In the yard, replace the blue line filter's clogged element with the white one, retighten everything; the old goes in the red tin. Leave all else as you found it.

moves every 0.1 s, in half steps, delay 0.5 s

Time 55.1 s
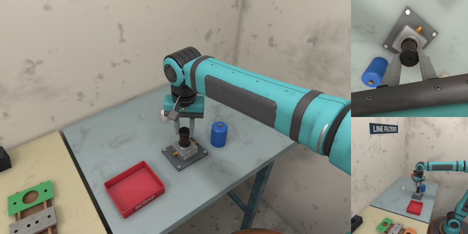C543 R501647389499600500401499489031

R502498499503346501500
R502498499502346499500
R502498500502348500500
R502498498502348500500
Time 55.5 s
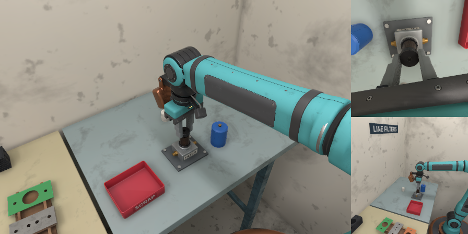C543 R501647389500600500434499425031

R503498499502348501500
R501498498502346501500
R501498499501346501500
R502496499501346502500
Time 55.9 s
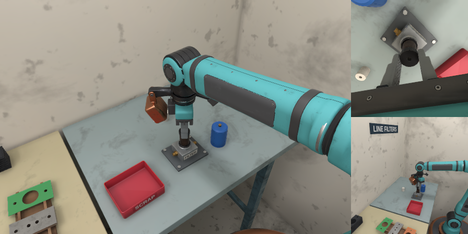C543 R501647389500600499511499401031

R502494499501348502500
R502492500500356502500
R502492498500394500500
R502492498500438500500
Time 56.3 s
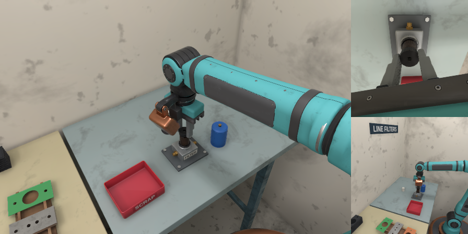C543 R501647389501600500587500450031

hold
hold
hold
hold
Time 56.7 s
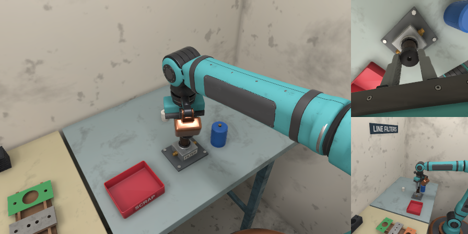C543 R501647389500600500598500520031

R501496498
R501500498499502502512
R501500498499504502500
R501500498500514500500
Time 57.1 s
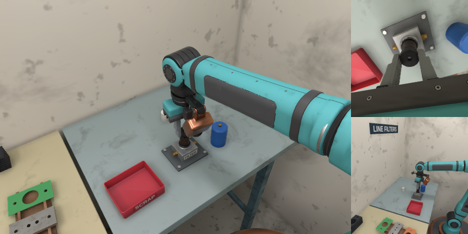C543 R501647389500600500589500546031

R500500500500548500500
R500500500500588500500
R502500501500618500500
R502500499500634500500
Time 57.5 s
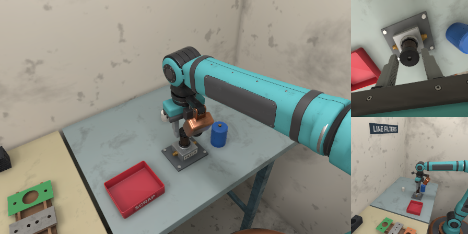C543 R501646389500600500589500546043

R502500498500638500500
R502500498500640502500
R499498498501640502500
R502498499501642502500
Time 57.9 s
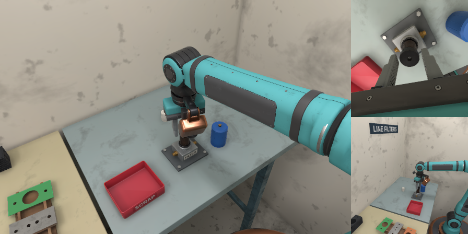C543 R501647389500600500598500518043

R500498500500642500500
R501500498500640500500
R501500498500640500500
R501500498499634502500
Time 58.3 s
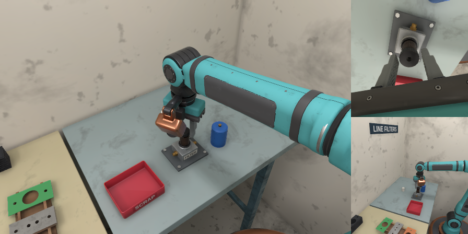C543 R501647389500600500584500446043

R500498498500602502500
R500498500500556500460
R502498500500486500460
R502500499502426499463
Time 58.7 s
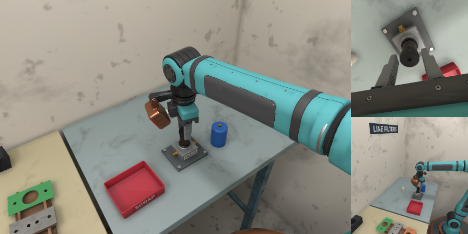C543 R501647389500600500523500403043

R502500499502384499500
R502500498500364500500
R500500498500358500500
R500500498502356500500
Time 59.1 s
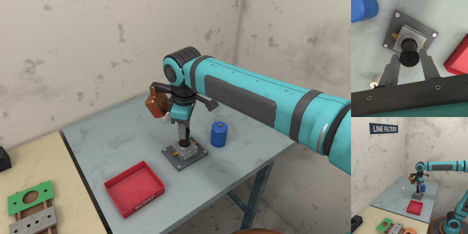C543 R501647389500600500475500403032

R501500498500356500500
R501498498500354500500
R501498499500354500500
R502496499500356500500
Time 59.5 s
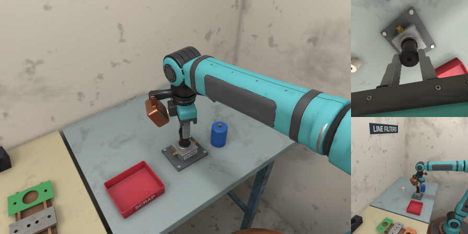C543 R501647389500600500531500405031

R501494497500356500500
R502492498500362500500
R502492498500398500500
hold
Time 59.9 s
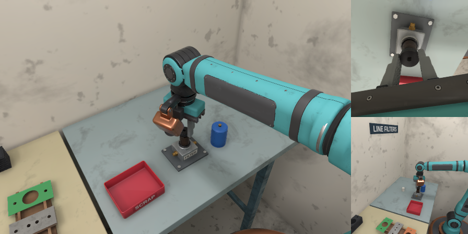C543 R501647389500600500593500464031

hold
hold
hold
hold
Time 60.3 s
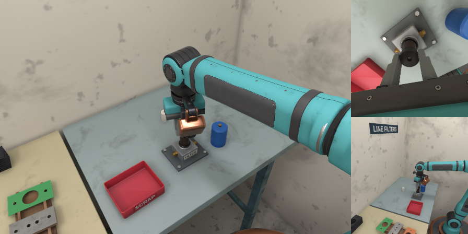C543 R501647389500600500593500536031

R493480501500506500500
R479464505500518500500
R444466514500550500500
R409484523500582500500
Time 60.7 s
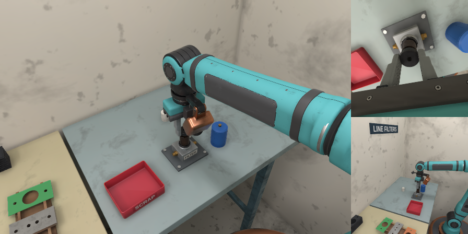C543 R501646389500600500589500546031

R382504531499608502500
R372522533499620502500
R380548532500628502500
R395574527500634502500
R423598521500640502500
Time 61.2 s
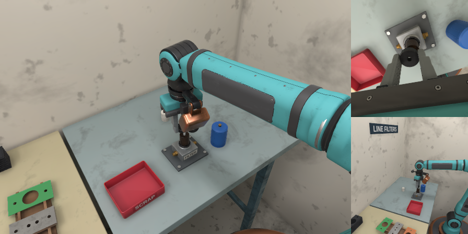C543 R498642390500600500593500537031

R448608512501640502500
R472600505501626502500
R487580502501606501500
R497550501502570501500
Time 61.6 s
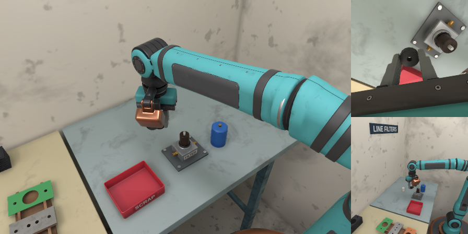C543 R479644395501600500597499476031

hold
hold
hold
R501500498
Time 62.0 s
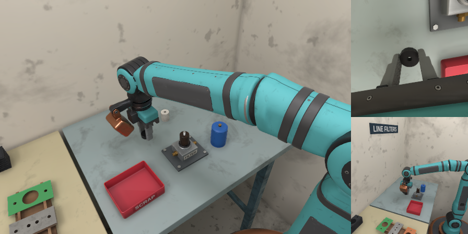C543 R468661398500600500549500413031

hold
R501500498
R502508499
R502518499
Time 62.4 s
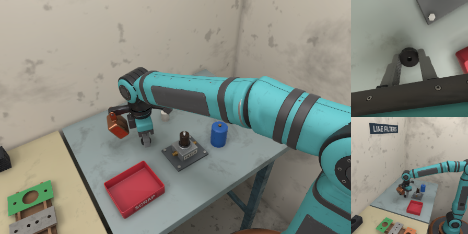C543 R468666398500600500528500404031

R502526499
R500526500
R500518500
hold
hold
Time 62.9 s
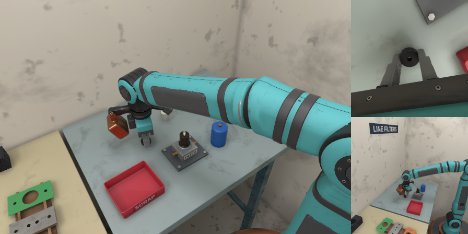C543 R468667398500600500528500404031

hold
R502502499500502500516
R502498499
R502470499499512502500
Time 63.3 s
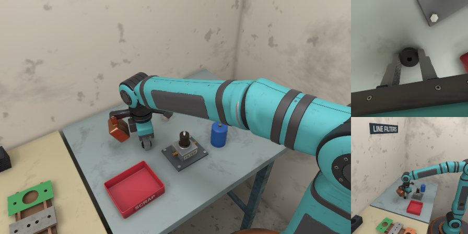C543 R468671398500600500528500404031

R505438497501524502500
R530414489506542510500
R560402481512558517504
R588404470518570527500
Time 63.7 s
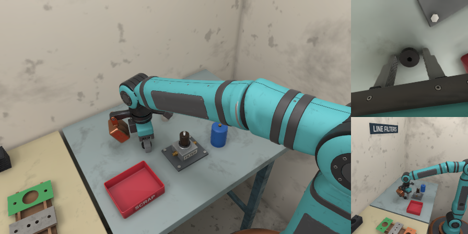C543 R468671398500600500527500404047

R603408467521576536500
R611414464523578542500
R615422465522580544504
R613440466519580545500
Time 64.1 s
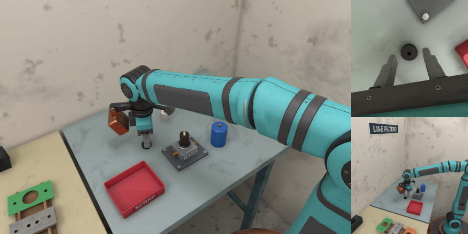C543 R470662398498600502513502401051

R604466470514578544500
R570514482506570537500
R534556497500558529500
R506576508497540518500
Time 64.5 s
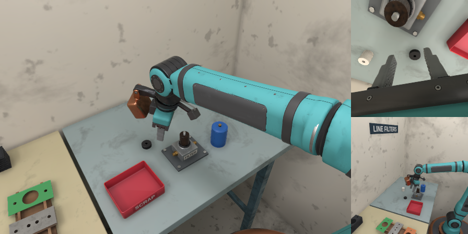C543 R486648393482597517471511405055

R494572511
R493548507499510504500
R496526505
hold
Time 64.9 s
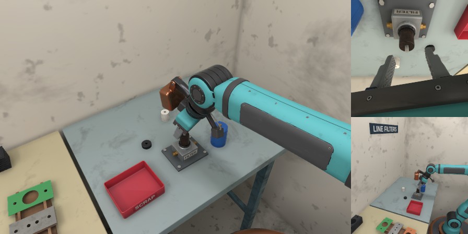C543 R500644389471590533433505426055

hold
hold
hold
R500500500500500500470
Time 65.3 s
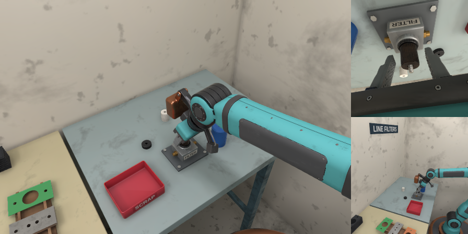C543 R500655390470589536423500436055

R500496500
R500476500
R500452500
R500432500
R498422499500498500495
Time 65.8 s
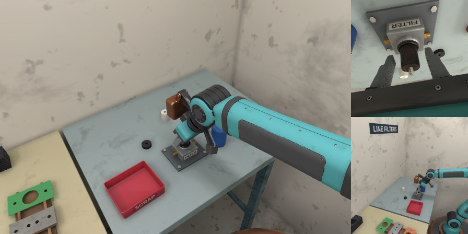C543 R500655390470589536423500436055

R494416492500496500500
R481420482500492500500
R455452454500482500500
R427494429499472502500
